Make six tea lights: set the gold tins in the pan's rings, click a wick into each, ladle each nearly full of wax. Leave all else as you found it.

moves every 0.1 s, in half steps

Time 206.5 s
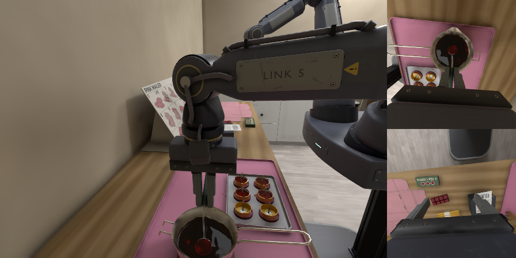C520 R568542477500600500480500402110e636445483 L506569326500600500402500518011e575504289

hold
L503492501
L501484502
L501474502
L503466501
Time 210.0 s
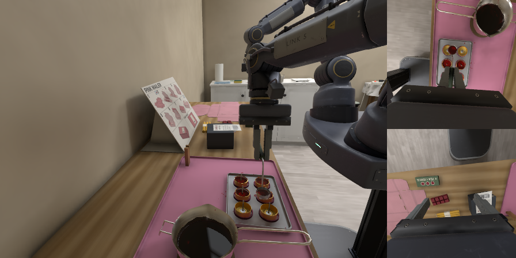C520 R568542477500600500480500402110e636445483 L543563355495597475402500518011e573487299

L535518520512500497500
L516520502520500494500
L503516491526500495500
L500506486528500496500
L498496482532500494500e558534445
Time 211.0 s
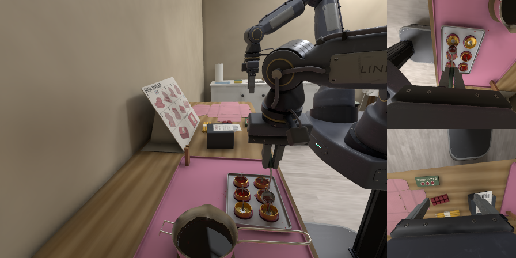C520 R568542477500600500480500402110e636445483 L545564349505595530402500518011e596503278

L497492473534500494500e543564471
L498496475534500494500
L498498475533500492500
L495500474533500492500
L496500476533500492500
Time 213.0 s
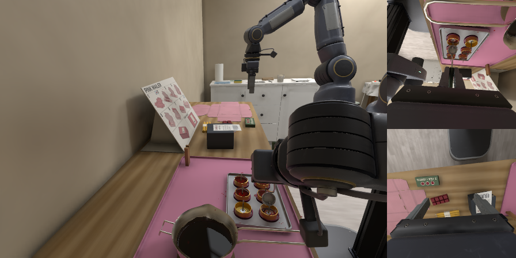C520 R568542477500600500480500402110e636444483 L543564337513567573402500518011e610530272

hold
hold
hold
hold
hold
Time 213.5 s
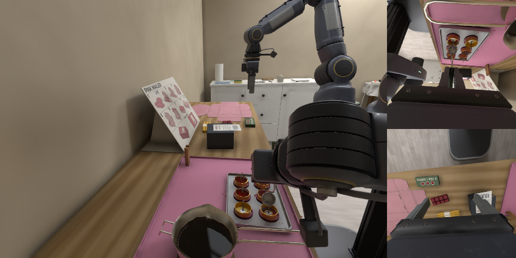C520 R568542477500600500480500402110e636444483 L543564337513567573402500518011e610530272

hold
hold
hold
hold
L504492507491500501500
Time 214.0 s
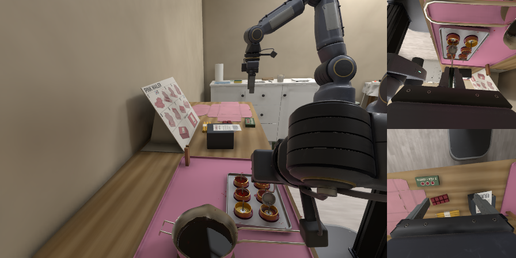C520 R568542477500600500480500402110e636444483 L543564337513568573402500518011e610530272

L505484516481500503500e488466500
L506480524471500507500e488452500
L508476526467500508500
L503468522470500505500
L494464513474500505500
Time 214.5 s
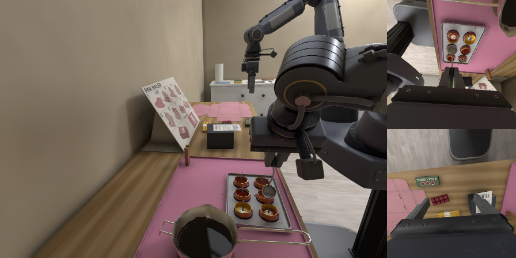C520 R568542477500600500480500402110e636444483 L543557343510585552402500518011e605515273

L472464497473500506500
L446468480470500505500
L430476470468500506500e440454532
L423484467467500508500e439464535
L421492463471500507500
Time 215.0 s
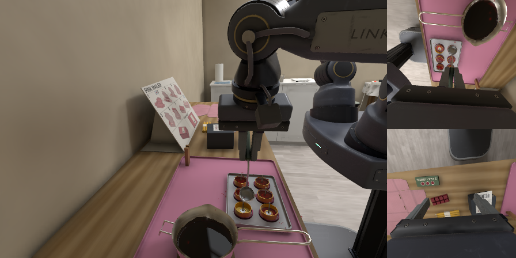C520 R568542477500600500480500402110e636445483 L526551336505597525402500518011e592501280

L420498459476500506500
L420504455477500505500
L425512456482500505500
L445530467486500504500e460520519
L462550479488500503500e467530512
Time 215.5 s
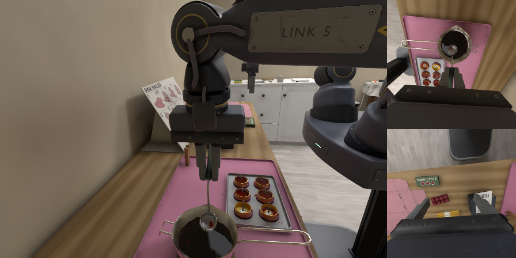C520 R568542477500600500480500402110e636445483 L507556326502600509402500518011e578500288

L484562494488500503500e480526506
L497566502489500502500e489522502
L503550505492500503500e493520500
L503536505494500502500
L504516502
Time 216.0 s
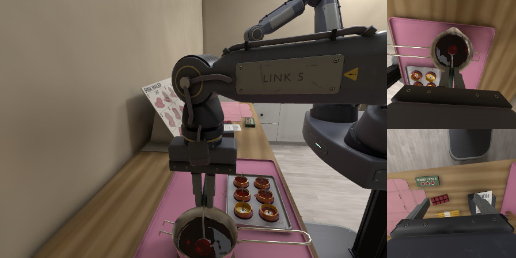C520 R568542477500600500480500402110e636444483 L506570326500600500402500518011e575506289

hold
L503492501
L503484501
L503474501
L501466502
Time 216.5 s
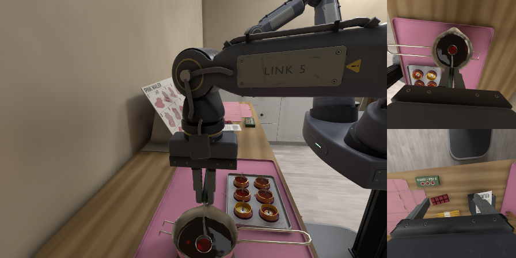C520 R568542477500600500480500402110e636445483 L506566326500600501402500518011e575504289

L502464503497500502500
L507466507492500503500
L513472516483500504500e494476513
L518480524474500505500e487474520
L519486526472500504500
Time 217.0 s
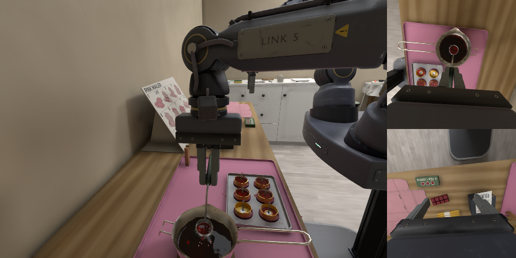C520 R568542477500600500480500402110e636445483 L508559329497599489402500518011e574498292

L518488524474500505500
L513490516481500503500
L509492511487500502500
hold
hold
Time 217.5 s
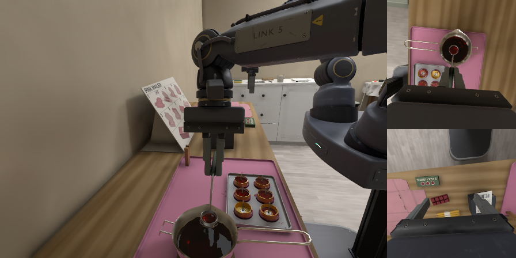C520 R568542477500600500480500402110e636444483 L511557333495596473402500518011e571493297

L503498501
hold
hold
hold
hold
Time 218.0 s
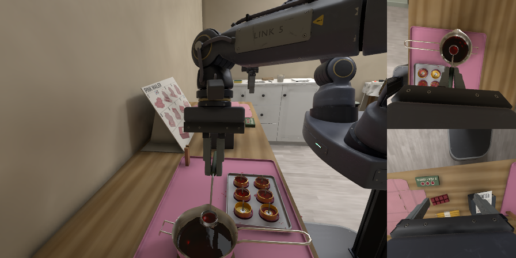C520 R568542477500600500480500402110e636444483 L511557333495596473402500518011e571493297

hold
hold
hold
hold
hold
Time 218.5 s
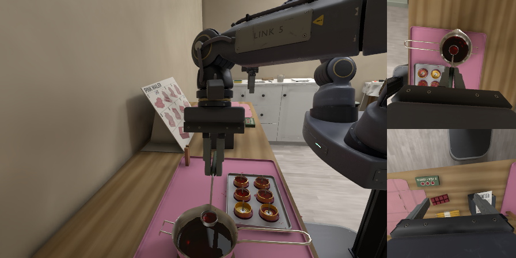C520 R568542477500600500480500402110e636444483 L511557333495596473402500518011e571493297

hold
hold
hold
hold
hold
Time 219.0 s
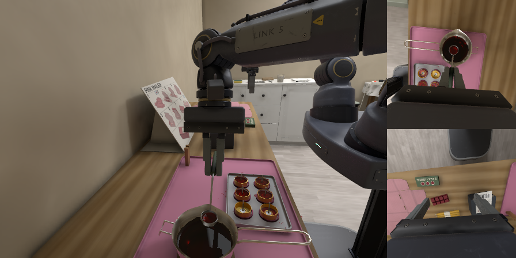C520 R568542477500600500480500402110e636444483 L511557333495596473402500518011e571493297

hold
hold
hold
hold
hold
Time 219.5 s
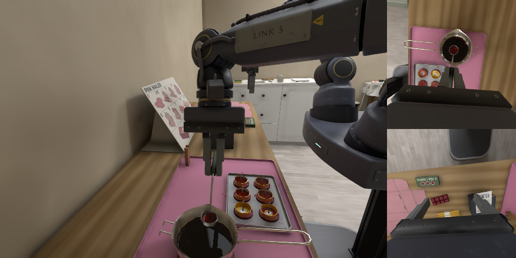C520 R568542477500600500480500402110e636444483 L511557333495596473402500518011e571493297

hold
hold
hold
hold
hold
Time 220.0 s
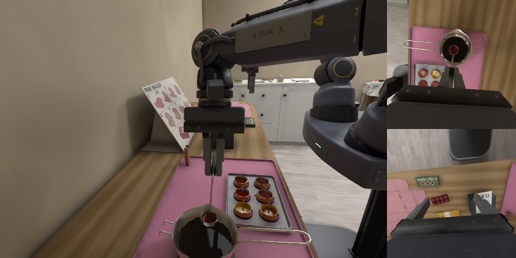C520 R568542477500600500480500402110e636444483 L511557333495596473402500518011e571493297

hold
hold
hold
L509498503
L518498510
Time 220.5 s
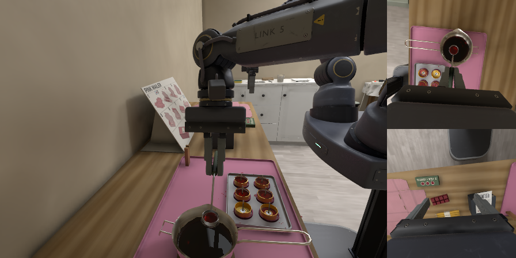C520 R568542477500600500480500402110e636444483 L512557333495596473402500518011e572492297

L531498518
L544498526501500497500e507496496
L558500534e507496496
L568502542502500496500e506492498
L571506547501500494500e502490503
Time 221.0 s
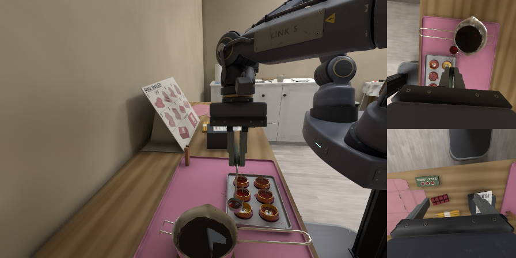C520 R568542477500600500480500402110e636444483 L526558342497596474402502518011e574490296

L570512548e496496508
L571516549501500494500e489502509
L570516548e486502512
L563516545502500496500e483504514
L554518539502500496500e483506511
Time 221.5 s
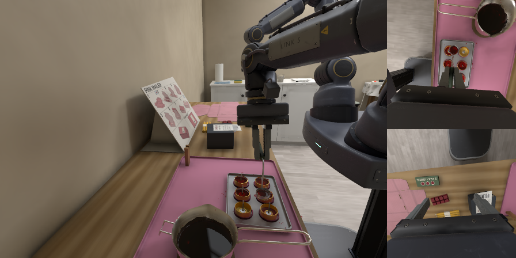C520 R568542477500600500480500402110e636444483 L543563355501597474402505518011e571490298

L537520524509502496500e498514494
L519520504518500495500
L506514491526500495500
L500508486527500494500
L498498482532500494500
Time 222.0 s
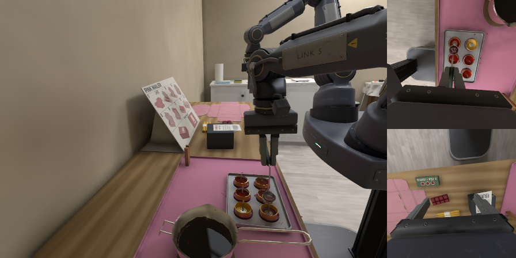C520 R568542477500600500480500402110e636445483 L546567355505600494402506520011e577495291

L496490479534500494500e560534446
L497486478534500494500e560542449
L497488478533500492500e552544459
L497490478533500492500e550548463
L496492476534500494500
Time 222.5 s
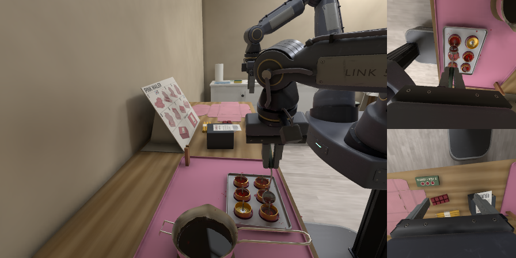C520 R568542477500600500480500402110e636444483 L545564349511596524402506521011e593506278

L498494475534500494500
L497496473536500493500
L495498474534500494500
L496498476534500494500
L499500477533500492500
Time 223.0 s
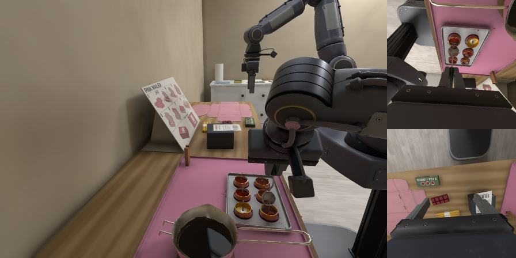C520 R568542477500600500480500402110e636444483 L544563342516582555403503523011e604520273

L498502475533500492500e515562497
L497502481527500494500
L500502488519500497500
L501500494
hold
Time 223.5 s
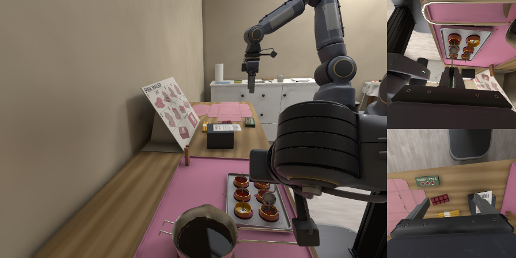C520 R568542477500600500480500402110e636444483 L543564337519567572403502524011e607532273

hold
hold
hold
hold
hold
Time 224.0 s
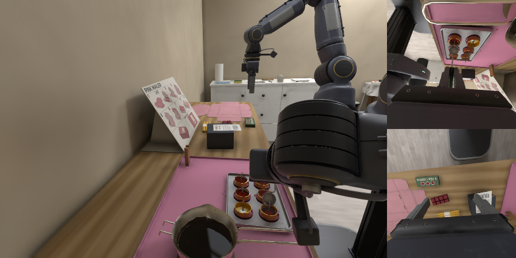C520 R568542477500600500480500402110e636444483 L543564337519567571403502524011e607531273

hold
hold
hold
hold
hold
